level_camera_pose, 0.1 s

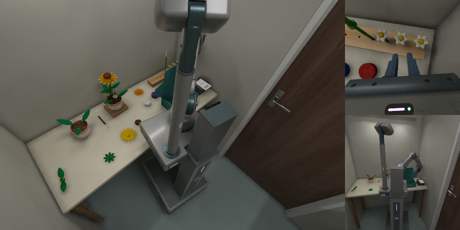R 127 904 1234, -45 85 27, 52 0 85, 18. Base. Camera 1019, 6 79 61, 100 -8 0
R532726559455585527552500585018 B500500500

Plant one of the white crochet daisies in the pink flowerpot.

R529729560455585527552500585018
